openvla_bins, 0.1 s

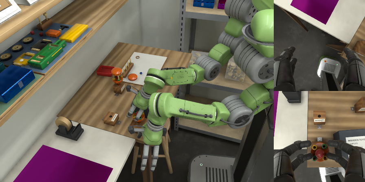R -9 100 1191, -33 59 74, 37 -64 68, 37, tips 18 -26 131, 18 26 131, -18 26 131, -18 -26 130. L 34 233 982, -19 75 64, -8 -66 75, 126, tips 18 74 147, 18 -74 147, -18 -74 147, -18 74 147. Base. Camera 979, -7 -74 -66

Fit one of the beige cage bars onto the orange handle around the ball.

128 124 125 128 128 128 74 128 128 128 128 128 128 128 128 128 128 128 128 128 128 128 128 128 128 255 128 128 128 128 128 128 128 128 128 128 128 128 128 128 128
